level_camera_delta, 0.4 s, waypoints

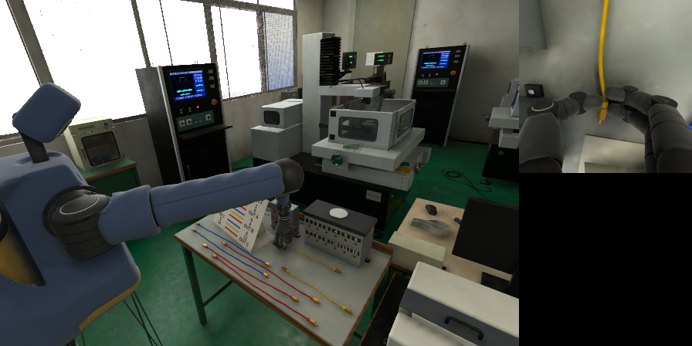R 77 928 1108, 0 100 0, -67 0 -74, 3, tips 0 -15 156, 15 8 158, -15 13 160. Base. Camera 1787, -3 40 92, 100 7 0

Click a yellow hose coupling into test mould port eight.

R505439494501529501497t500512494i500491495m500486494 B500500500
